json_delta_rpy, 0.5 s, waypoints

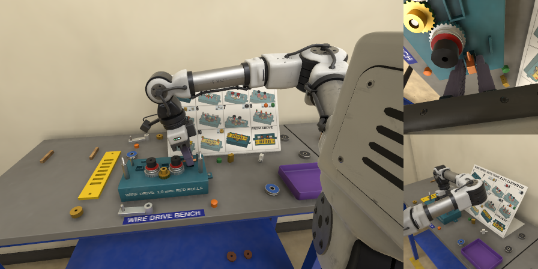R 623 171 74, 1 -26 -96, 100 0 1, 18. Base. Camera 143 184 412, 88 -9 -47, -11 -99 -1

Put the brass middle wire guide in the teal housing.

{"arm": {"position": {"x": 25.6, "y": -50.6, "z": 28.7}, "rotation": {"roll": 5.1, "pitch": 0.5, "yaw": 9.7}, "grip": 0.19}, "base": {"forward": 0.1, "left": -0.1, "turn_left": 0.0}}
